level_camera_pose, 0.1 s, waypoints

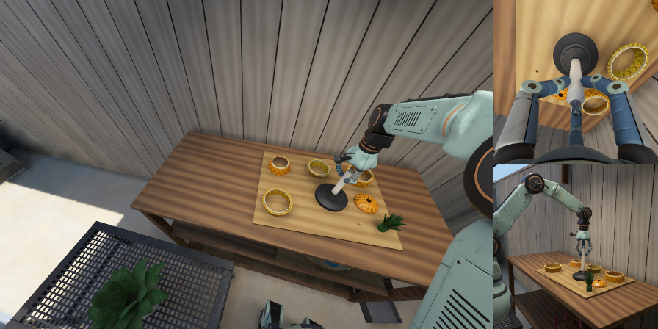R 377 501 370, 0 100 0, 32 0 95, 18, tips 0 -17 144, 15 8 144, -14 9 144. Base. Camera 672, 0 76 65, 100 0 0
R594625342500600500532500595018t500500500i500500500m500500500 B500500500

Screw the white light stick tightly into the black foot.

R594625342500600500596500530003t500515492i478490486m519486486
